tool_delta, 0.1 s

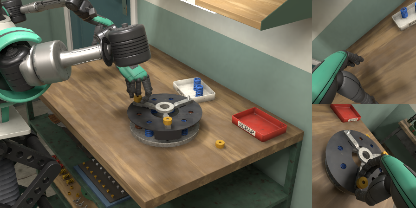R -59 702 1316, 0 100 -1, 81 0 -58, 35, tips 15 21 124, 24 71 125, 6 72 126, -10 41 66, -21 39 59. L -190 646 1625, 1 100 0, -84 1 -55, 96, tips 15 12 123, 21 -106 124, 4 -106 125, -13 -107 122, -28 -104 102. Base. Camera 796, 0 48 87, 100 0 0

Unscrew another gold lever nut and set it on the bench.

R498501500499498504500t500500500i500500501m500500500r500500499l501500499 L500501501500500500500 B500500500
